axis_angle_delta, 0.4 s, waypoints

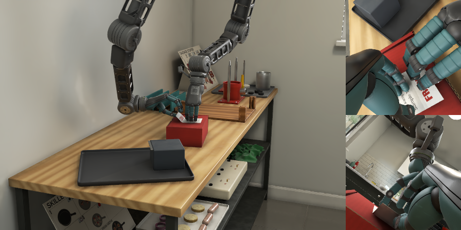R -19 -125 113, 62 52 -59, 40 44 81, 15, tips 15 31 125, 21 61 125, 4 61 126, -13 62 122. L 15 -89 99, -30 21 -93, -60 72 35, 24, tips 15 -26 124, 21 -65 125, 4 -65 125, -12 -68 121. Base. Camera 1414 -1335 589, -75 62 -25, 63 77 1

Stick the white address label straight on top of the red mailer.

right position: -0.2 -0.3 0.2; rotation: 0.33 -0.65 0.69 0.1; gripper: 1.4; thumb: 0.0 0.0 0.0; index: 0.0 0.0 0.0; middle: 0.0 0.0 0.0; ring: 0.0 0.0 0.0
left position: -0.2 0.4 -0.8; rotation: 0.67 0.68 -0.29 0.9; gripper: 3.8; thumb: 0.0 0.0 0.0; index: 0.2 -1.5 0.2; middle: -0.1 -1.3 0.3; ring: 0.0 -0.4 0.1
base: 0.0 0.0 0.0
